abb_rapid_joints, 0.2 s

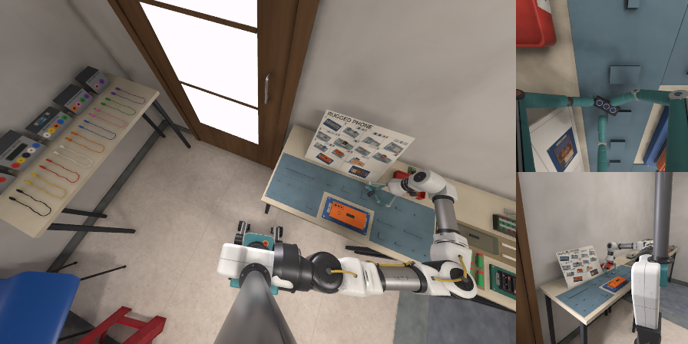R joints 85 89 -90 75 -76 80 28, 457 -589 -6, 5 20 -98, -71 69 10, 31, tips 0 -22 168, 19 11 168, -19 11 168. Torso joints 275. Base. Camera 119 -4 951, 36 6 -93, 15 -99 -1
MoveAbsJ [85.4,88.8,-90.1,74.9,-75.8,79.5,28.4], vmax, fine, tool0;
g_MoveTo 31.1;
Set_thumb [0.0,-22.1,167.7];
Set_index [19.0,11.0,167.7];
Set_middle [-18.9,11.1,167.6];
Set_torso [275.1];
Set_base [0.0,0.0,0.0];

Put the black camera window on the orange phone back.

MoveAbsJ [84.5,88.6,-90.7,75.0,-75.3,77.9,28.2], vmax, fine, tool0;
g_MoveTo 31.5;
Set_thumb [0.0,-22.0,167.8];
Set_index [18.6,11.0,167.2];
Set_middle [-18.8,11.1,167.7];
Set_base [0.0,-0.1,0.0];
